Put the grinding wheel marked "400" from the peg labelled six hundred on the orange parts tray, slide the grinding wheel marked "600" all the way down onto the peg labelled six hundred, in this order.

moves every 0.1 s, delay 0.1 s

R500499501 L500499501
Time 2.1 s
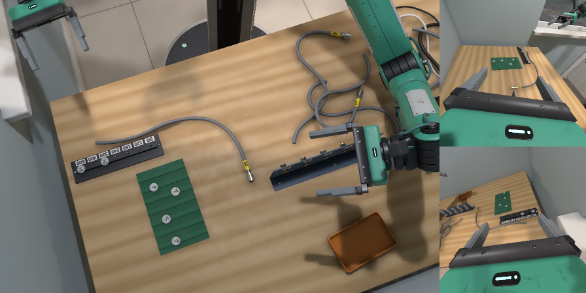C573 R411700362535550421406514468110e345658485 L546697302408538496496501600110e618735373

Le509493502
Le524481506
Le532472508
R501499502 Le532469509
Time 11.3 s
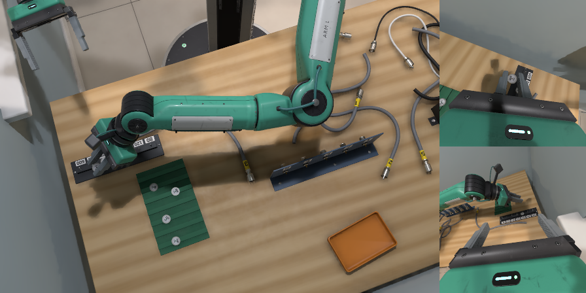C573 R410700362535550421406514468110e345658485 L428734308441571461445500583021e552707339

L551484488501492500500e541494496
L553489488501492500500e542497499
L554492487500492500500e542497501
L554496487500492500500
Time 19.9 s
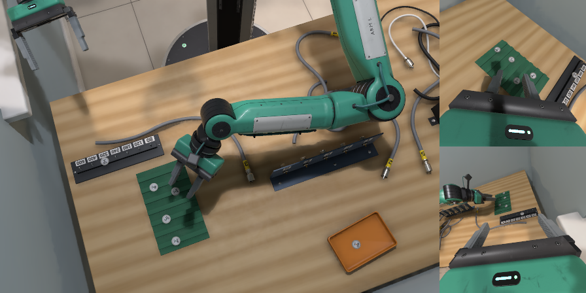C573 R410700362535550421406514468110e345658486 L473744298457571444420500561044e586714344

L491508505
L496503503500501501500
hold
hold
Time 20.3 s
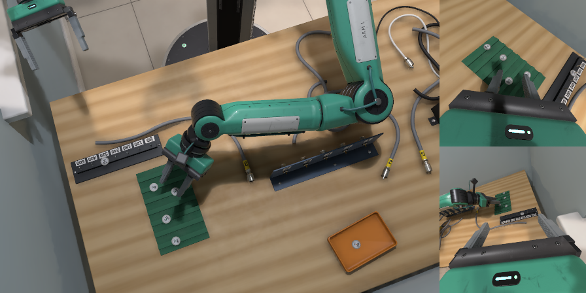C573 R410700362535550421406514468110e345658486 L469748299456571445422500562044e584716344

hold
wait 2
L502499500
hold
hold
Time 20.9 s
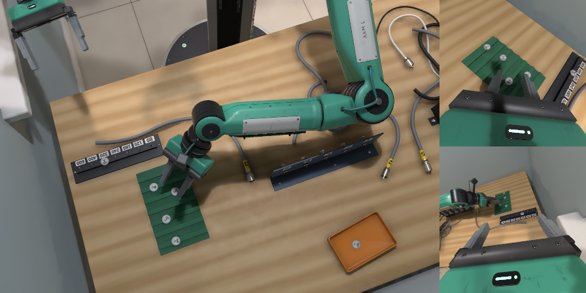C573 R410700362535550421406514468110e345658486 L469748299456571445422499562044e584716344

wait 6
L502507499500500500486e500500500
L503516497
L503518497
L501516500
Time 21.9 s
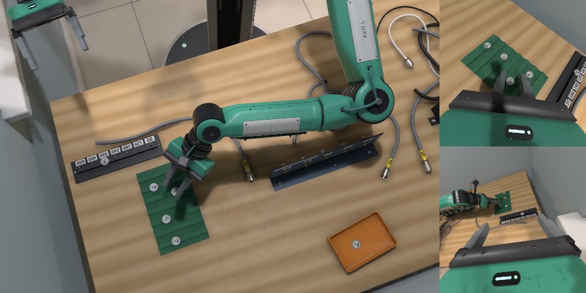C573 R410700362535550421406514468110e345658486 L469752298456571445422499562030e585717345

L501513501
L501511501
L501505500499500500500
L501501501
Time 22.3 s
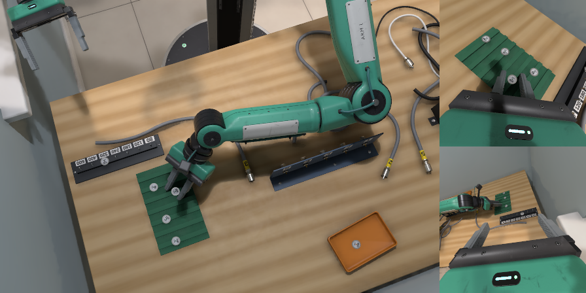C573 R410700362535550421406514468110e345658486 L469758298456571445422500562030e584720346

hold
hold
L501499501500500500487
hold
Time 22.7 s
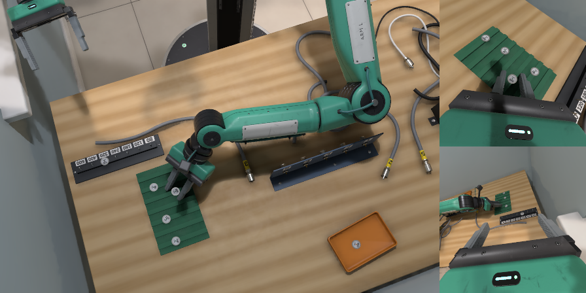C573 R410700362535550421406514468110e345658486 L469758298456571445422500562030e584720346

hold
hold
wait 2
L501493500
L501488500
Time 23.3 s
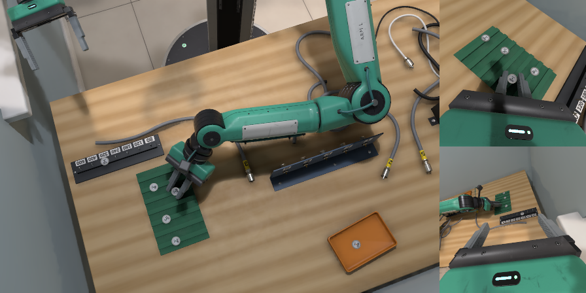C573 R410700362535550421406514468110e345658486 L469757298456571445422500562022e584720346

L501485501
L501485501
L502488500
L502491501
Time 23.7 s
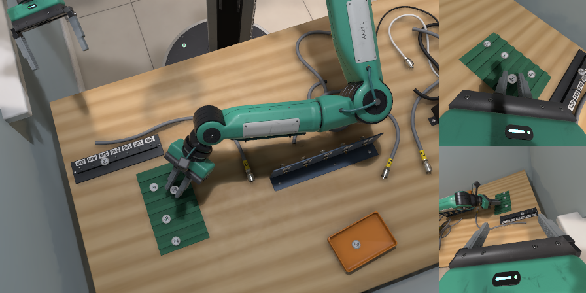C573 R410700362535550421406514468110e345658486 L469752298456571445422500562022e584717345

L501495501
hold
hold
L493493503501502501500
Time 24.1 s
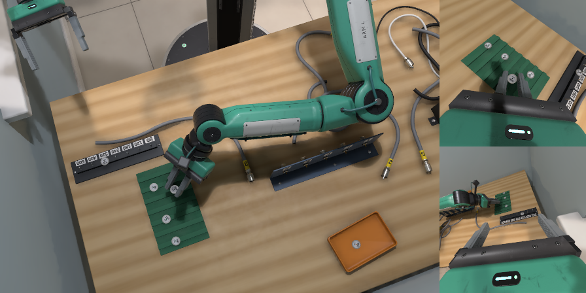C573 R410700362535550421406514468110e345658486 L469751298456571445422500562022e584717344

L484486506502504502500e488492494
L473481509502505502500e480490492
L464479512502507503500e473491492
L458481514502508503500e469494493
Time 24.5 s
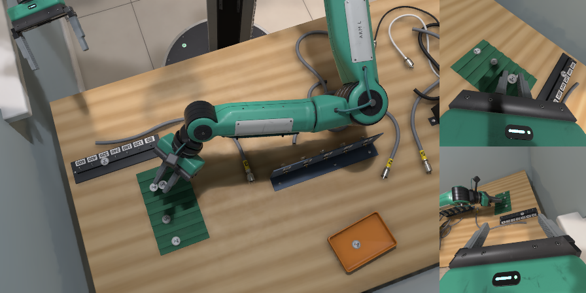C573 R410700362535550421406514468110e345658486 L458744301450571451427496568022e577713342

L456484515502508502500e465494494
L454489516501508502500e462496496
L453493516500509501500e460496498
L453500516500509501500e459498500
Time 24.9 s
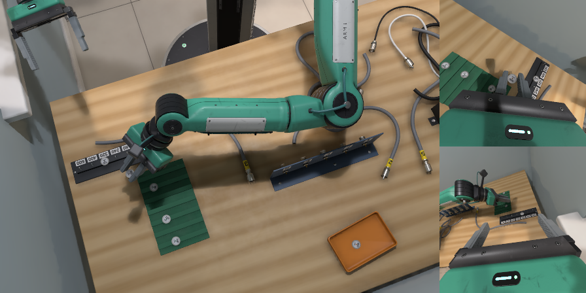C573 R410700362535550421406514468110e345658485 L438739307443571459436493576022e561711340

L454504516500508501500
L458510515500508500500
L463513513500507500500
L471515510500506501500
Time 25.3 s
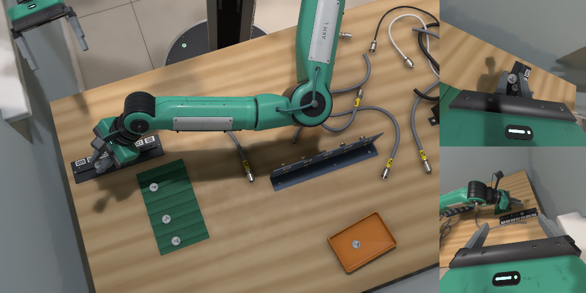C573 R410700362535550421406514468110e345658485 L419744313439571466445492583022e545712341

L479514508499505501500
L487511506499503500500
L492508505500502500500
hold
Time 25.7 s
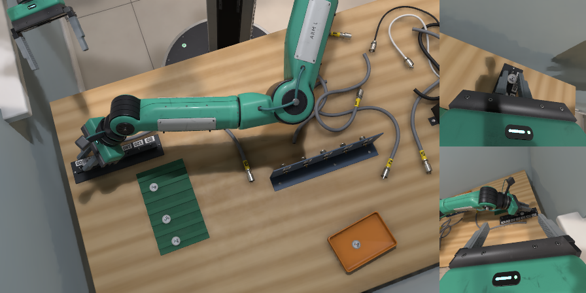C573 R410700362535550421406514468110e345658485 L411749316437571469450493586022e538714344

L500500501
hold
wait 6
L495501497
L489503494
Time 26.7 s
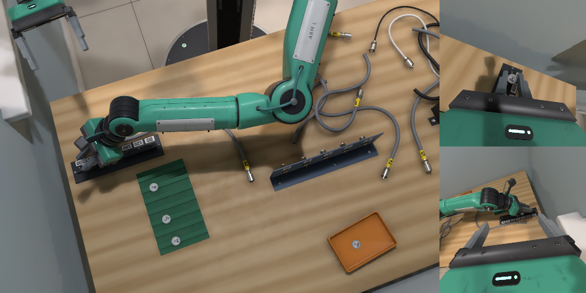C573 R410700362535550421406514468110e345658485 L411749315436571469450492586022e537714344

L490504495
L495504497
L498504499
L500504500
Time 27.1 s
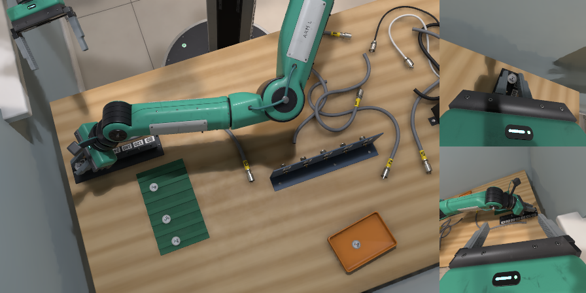C573 R410700362535550421406514468110e345658485 L407752313436571470450492586022e533714345

L501504500
L501503500
L501502501
hold
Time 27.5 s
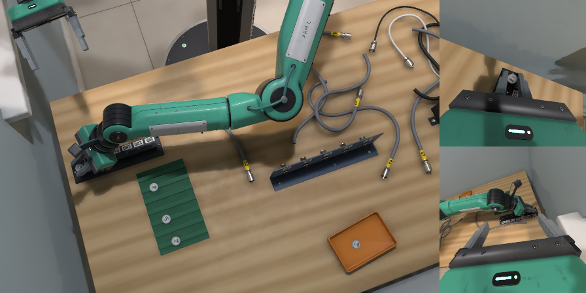C573 R410700362535550421406514468110e345658485 L407754313436571469450492586022e533715346

hold
hold
L501501501
L501504501
L501506501
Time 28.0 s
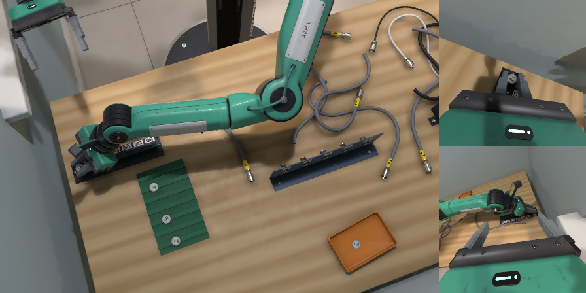C573 R410700362535550421406514468110e345658485 L407754313436571469450492586022e533716346

L501505501
hold
L501500501
hold
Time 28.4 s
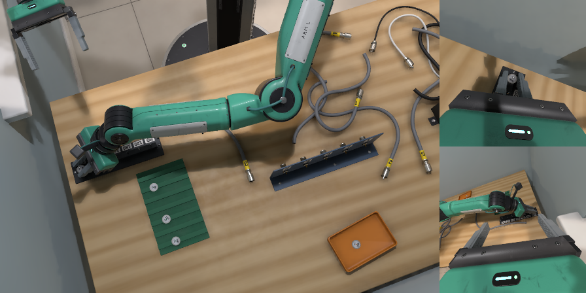C573 R410700362535550421406514468110e345658485 L407756313436571469450492586022e533716346

L501500501500500500510
L501500501500500500507
hold
hold
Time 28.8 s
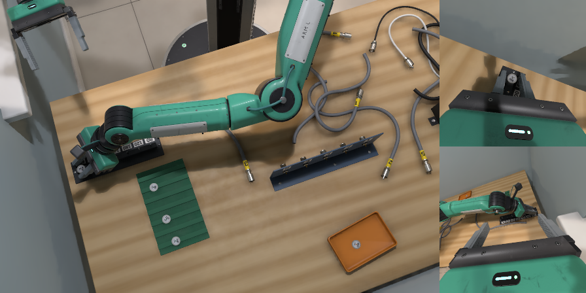C573 R410700362535550421406514468110e345658485 L406757313436571469450492586029e533717346

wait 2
L502487501
L503474501
L510462506
L518456511500500500532
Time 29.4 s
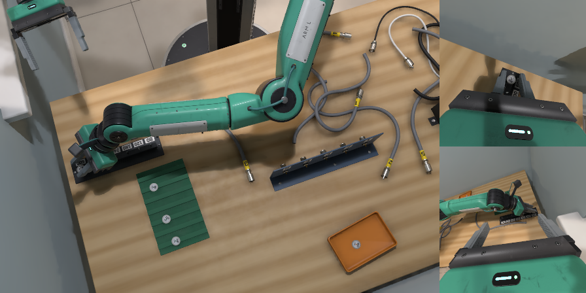C573 R410700362535550421406514468110e345658485 L407750313436571469450492586029e535713344

R502499501 L523455513
L523458513e519481489
L519466511
L514474509
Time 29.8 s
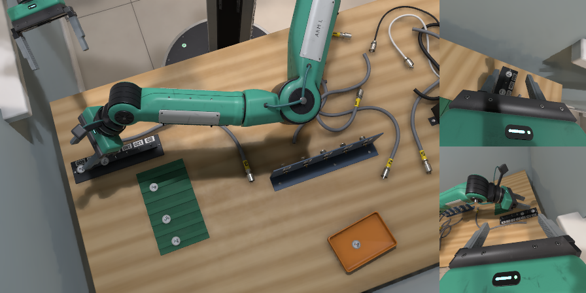C573 R411700362535550421406514468110e345658485 L416731319436570469450493586061e544705339

L510483506
L506489504
L503495502
hold
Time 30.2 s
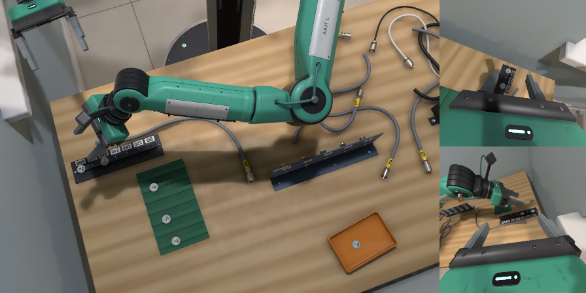C573 R410700362535550421406514468110e345658485 L419725321436571469450493586061e546703338

hold
hold
hold
hold
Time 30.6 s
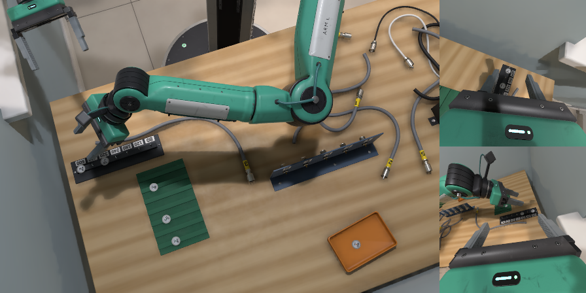C573 R410700362535550421406514468110e345658485 L419725321436571469450493586061e546703338

hold
hold
hold
hold
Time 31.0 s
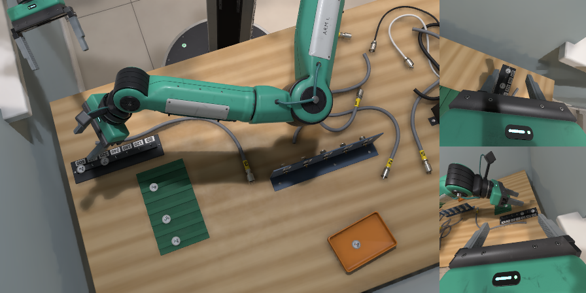C573 R410700362535550421406514468110e345658485 L419725321436571469450493586061e546703338

done
